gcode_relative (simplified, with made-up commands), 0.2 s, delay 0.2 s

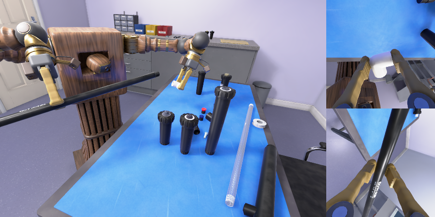R 527 -186 205, 70 7 -71, 71 -3 70, 20. L 459 292 142, -2 -43 -90, 92 -36 15, 42. Camera 999 -163 418, -71 49 -50, 54 84 4

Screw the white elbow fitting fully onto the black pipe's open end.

T1 G91 G1 X0.0 Y0.0 Z0.0 A0.0 B0.0 C0.0 S0.4
T2 G91 G1 X17.5 Y-20.5 Z31.3 A12.6 B2.4 C5.8 S33.0
